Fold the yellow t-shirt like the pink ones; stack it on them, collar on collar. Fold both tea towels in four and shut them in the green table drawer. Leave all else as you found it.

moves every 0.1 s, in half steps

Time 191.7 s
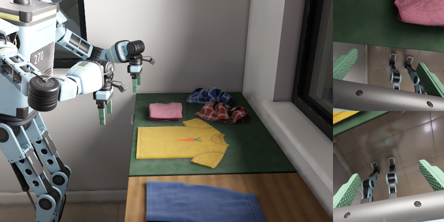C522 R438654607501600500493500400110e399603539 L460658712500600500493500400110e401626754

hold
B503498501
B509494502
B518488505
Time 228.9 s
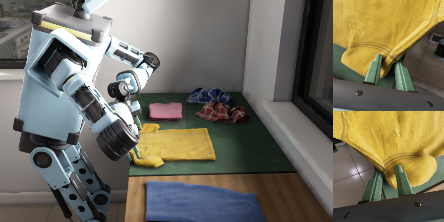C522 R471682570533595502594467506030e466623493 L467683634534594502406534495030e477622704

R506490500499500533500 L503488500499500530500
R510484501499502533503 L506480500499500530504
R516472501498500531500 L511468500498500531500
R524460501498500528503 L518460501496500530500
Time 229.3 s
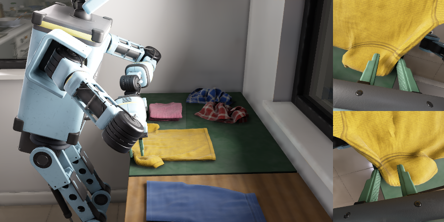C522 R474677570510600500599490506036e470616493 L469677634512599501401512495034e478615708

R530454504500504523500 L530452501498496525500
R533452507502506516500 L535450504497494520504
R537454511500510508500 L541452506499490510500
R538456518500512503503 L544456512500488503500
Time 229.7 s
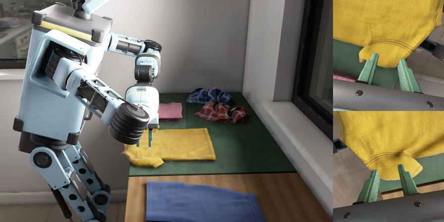C522 R481667572500600500600500500039e475609494 L477667635500600500401500489038e480607712

R537458525500512500500 L548458516500486500500e503462517
R539462529499514499500 L550462521500486500500
R539464535499514499500e534482536 L550464523500488500500
R536468535500512500500 L547468523500488500503
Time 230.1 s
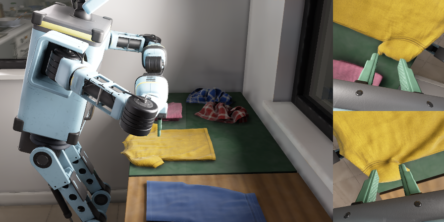C522 R489659579500600500599500490039e482606500 L488659640500600500402500479039e480600716

R523480522 L530480515
hold
hold
hold
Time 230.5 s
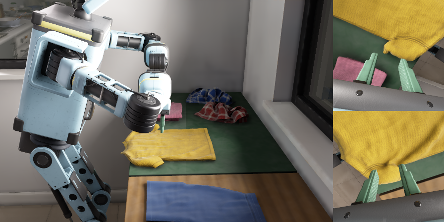C522 R491657580500600500599500488039e484605503 L490657641500600500403500477041e479598718

hold
hold
hold
R519506521503514497500 L493504502500486500500
R537512542504528496500 L487510504500472500500
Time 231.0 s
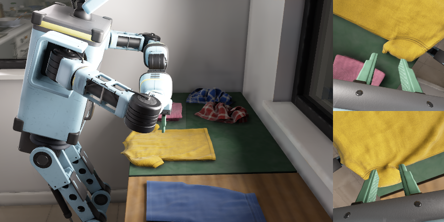C522 R494658583501600501598499481039e484605504 L489658641500600500404500471041e479598718

R545514552506534494500 L485512507500466500500
R545512552506534494500 L487512507500466500503
R545512549504534493500 L485512504500466500500
R545514549504534493500 L485512504500466500500
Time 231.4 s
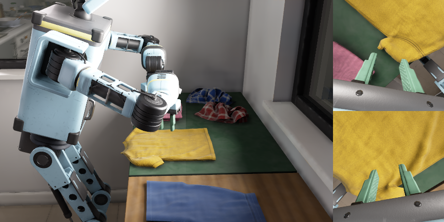C522 R502660593505600504592497460039e488609514 L486660642500600500413500450044e477601719

R545514549507534493500 L486510506500466500500
R545512549507532493500 L486512506500466500500
R545512549507532493500 L485512504500466500500
R545512549504534493500 L485512504500466500500
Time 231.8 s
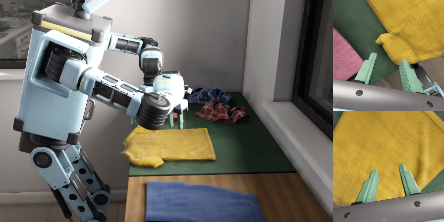C522 R513664605512599506577495436039e491612524 L483663643500600500431500427044e475604720

R545514549504534493500 L486512506500468500503
R546514550507534493500 L486512506500468500500
R546514547507532493500 L483512506500466500500
R544512546506532494500e506502554 L483512506500466500500
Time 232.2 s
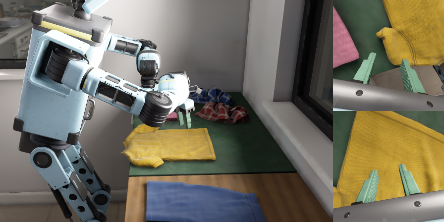C522 R523667615518598506558495419039e492615535 L479665645500600500452500412047e473608722

R543510547504534493500 L486512506500468500500
R545512549506534491500 L486510506500468500500e492506506
R545514549507534493500 L486512506500466500500
R546512547507532493500 L486512506500466500503
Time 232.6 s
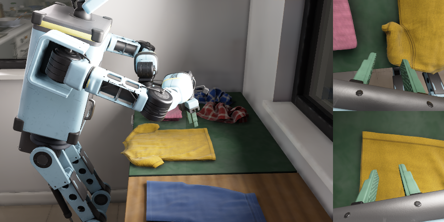C522 R532669626524597505535496406039e493615548 L476668646500600500475500403047e471610723

R545512549506532494500 L485512504500466500500
R545512549504534493500 L483512506500466500500
R545512549506534491500 L483512506500466500500
R542512543507530493500 L486510506500470500500
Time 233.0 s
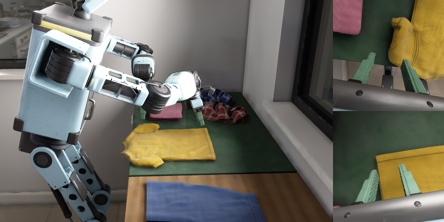C522 R542672636530596502511499401039e491615564 L473670647500600500500500400050e468614724

R527506526504518496500 L492506503500482500500
R510502510 L497502500500494500500
hold
R499500499500500500500
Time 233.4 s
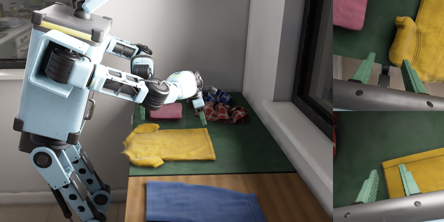C522 R544672639531595502506500400039e489614570 L472671647500600500505500400050e466615725

R500500500 L501502499500500500497
R504506501 L501510493
R509512503 L501518484
R506518503 L501522484
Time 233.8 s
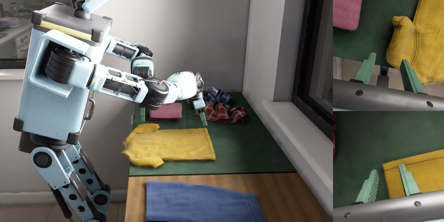C522 R545674639531595502506500400039e489614571 L472673645500600500506500400047e467616723

R504520501 L500526489
R503522500 L500528494
R501522501 L501528499
R499524501 L500528500
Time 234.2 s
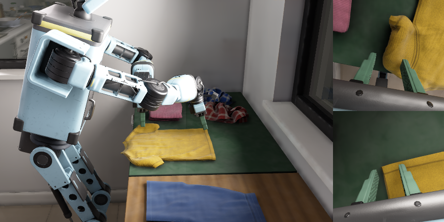C522 R546679639530595502506500400039e488616573 L473679644500600500505500400047e467619721

R500526500 L500528500e499506499
R500526500 L500528500
R500524500 L501526501
R500514500 L500518500
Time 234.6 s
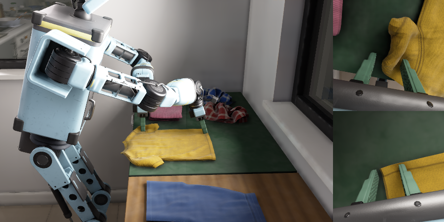C522 R546683639531595502506500400039e486617575 L472685644500600500505500400046e466621721

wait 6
R500506500
R500504500
hold
hold
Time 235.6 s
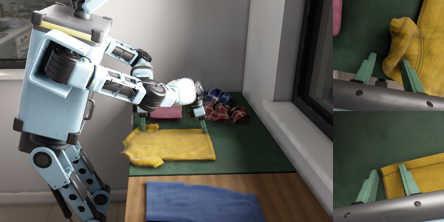C522 R546683639531595501506499400039e486617575 L472685644500600499505499400046e466621721

R500504497501500501495 L499506499501500501492
R500504494501500501490 L500506497501500501486
L500506494
R500504494500502500490 L500506497503500500493
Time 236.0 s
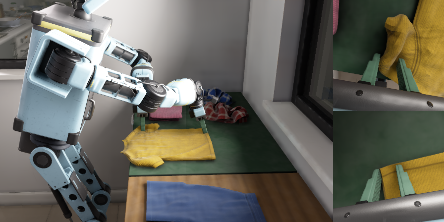C522 R546683638531595502506500400029e486618574 L472685643500600499505499400032e466621720

R500504494500502500490 L500506497
R500504494500500500497 L500506497501500501490
R500504494 L500506497501500501490
R500504494500500500494 L500506497501500501495
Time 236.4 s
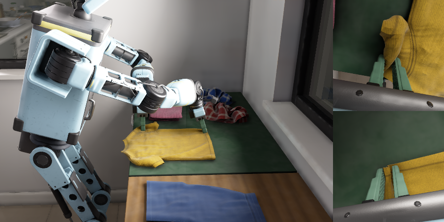C522 R546683638531595501506500400016e487618573 L473685642501600500505500400016e467622719

R501504493 L499506496
R500504494501500501497 L499506496501500501496
R501504493e506496491 L500506494
R501504493 L500506494
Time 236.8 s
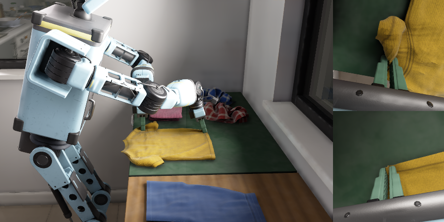C522 R546683637531595502506500400006e487618571 L473685641501600500505500400007e467622718

R501504493
R500504494 L500506494
R500504494
hold
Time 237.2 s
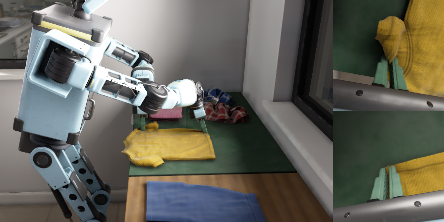C522 R546683636531595502506500400006e488618570 L473685640501600500505500400006e468623717

hold
hold
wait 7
R500494497506500500500 L499490499504500501500
R501486496513500501500 L499474496510500501500
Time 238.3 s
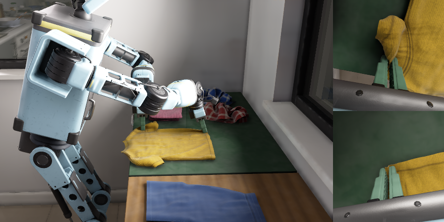C522 R546682635531595505506503400005e488618569 L473683640500600502505502400006e468623717

R501480493517500503495 L501464490513500501495
R500478494518500501500 L500462486513500501500
R500480492518500501500 L500466483513500501500
R500482489518500501500 L501468482513500501500e533486457
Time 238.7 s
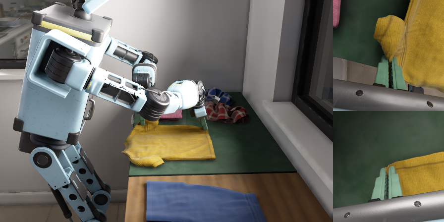C522 R546678634530594517506516402003e490620559 L473675637500599512505512401004e474621709

R501484487518500501500 L501472476513500501500e539476451
R500486486517500500500 L502476472513500501500e540468447
R501488484517500500500 L501480470513500501500e540464444
R500490483517500503500 L502482469513500501500e539462443
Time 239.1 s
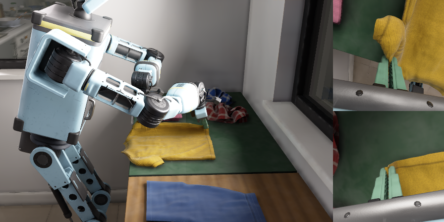C522 R546675630530591529505529404003e489622549 L473670631499598521505521402004e483615698

R501494482517500503500 L502486466511498500500e536462440
R501494482517500500500 L502486466511498500500e530460437
R501496482518500501500 L501492465511500503500e525462437
R503494483518500501500 L502494463511500503500e520464436
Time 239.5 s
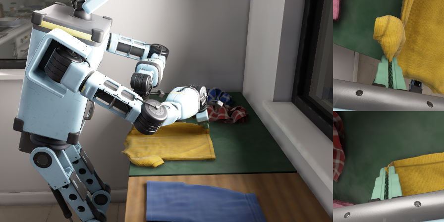C522 R547673626529587541505541409003e488625540 L474668623498596529505529404004e489606685

R501500482516500501500 L501500465511500500500e516466435
R501502482517500500500 L502502463511500500500e512468433
R500502480518500501500 L502504463513500501500e506480436
R500504480518500501500 L501506465513500501500e503486436
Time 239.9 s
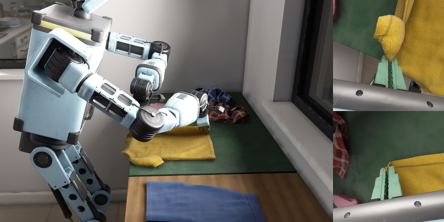C522 R547673622528581552505553415003e484628533 L474669615498593538505538408004e492600670

R501506482518500501500 L502510466513500501500e501482436
R501508484518500501500 L502514469511500500500e496492441
R500510486518500501500 L504518470511500500500e491506446
R500516486518500501500 L501524473513500501500
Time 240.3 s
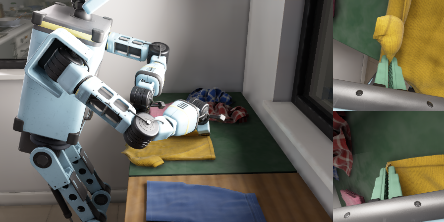C522 R547675619527574562504563423003e481631527 L474672609497589546505546411004e491599657

R503516489520500500500 L501528479514500500500
R501520490521500501500 L501532484514500500500
R500520492521502501500 L501534487513500501500
R500518494518502501500 L500532492513500501500
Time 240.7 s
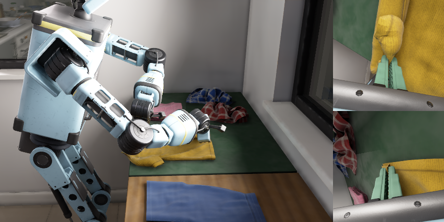C522 R547679617527563572503575433003e476636524 L474679605497583555505555417004e487604648

R500512497511500500500 L499520496
hold
L501502501500500500500
hold
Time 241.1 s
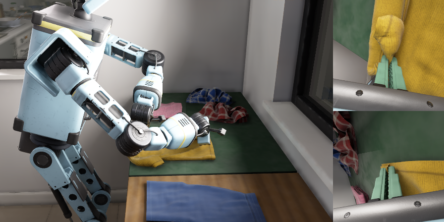C522 R547680617527561574504577436003e474637524 L474681605497582557505557418004e486606645

L500500500
hold
R501500501500500500510 L500500500500500500510
R501500501500500500504 L500500500500500500504
R499498501500500500505 L501500499
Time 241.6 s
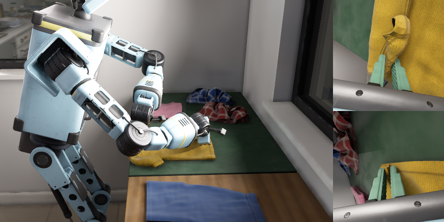C522 R547680617527561574504577436005e474637525 L474680605497582557505557418009e486606645

R499498501
R499498501500500500505 L500498497500500500510
hold
R501498501500500500505 L500498500500500500507
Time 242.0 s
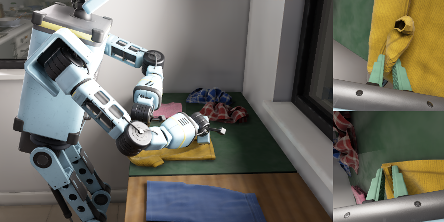C522 R547680617527561574504576436015e474637525 L475680605497582557505557418017e486606645

R501498501
R500498500 L500498497
R501496487499500501500 L501496484497500500500
R501494473497500500500 L501492473493500499504
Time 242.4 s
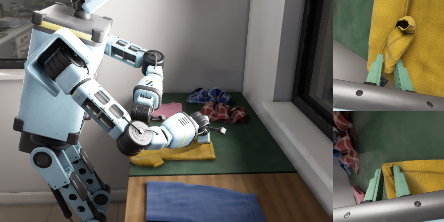C522 R547679616527562574503576435020e475637524 L475680603497583556505556417022e486605644

R501492467497500500500e501486473 L501490470490500499500
R501492467494500500504 L501488473490500499500
R502488469489500500500 L501486479489500500500e503498506
R501490470483500500504 L501484484486502500505e507498518
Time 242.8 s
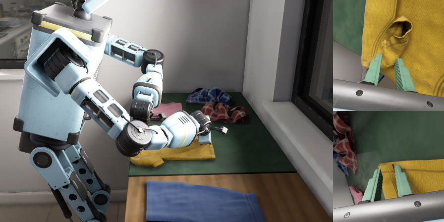C522 R547677609527565571503573432024e475634518 L475677598497587550505550413026e486604644

R502488472479500499500 L501482487482500499500
R504482473475500498503 L503480489482500499503
R500480475475498498500 L501480490482500499500
R501478476476500499503 L503478491482500499500
